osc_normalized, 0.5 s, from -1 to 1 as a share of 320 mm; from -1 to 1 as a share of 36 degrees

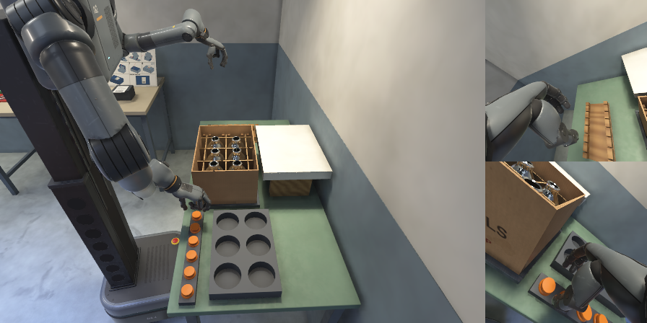R 301 -160 95, 0 1 -100, 99 -16 0, 57, tips 17 10 124, 27 83 125, 6 83 124, -13 41 67. L 478 401 453, 1 0 -100, -90 -43 -1, 44, tips 17 -16 124, 26 -77 124, 6 -77 125, -13 -40 66. Base. Camera 332 -850 832, 17 77 -61, 98 -21 1

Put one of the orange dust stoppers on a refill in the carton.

[0.003, 0.027, -0.069, 0.000, 0.000, 0.000, 0.03, 0.000, 0.014, 0.000, -0.001, -0.014, 0.000, 0.000, -0.016, 0.000, 0.000, 0.000, 0.000, 0.000, 0.000, 0.000, 0.000, 0.000, 0.000, 0.07, 0.000, 0.000, 0.000, 0.000, 0.000, 0.000, 0.000, 0.000, 0.000, 0.000, 0.000, 0.000, 0.000, 0.000, 0.000]
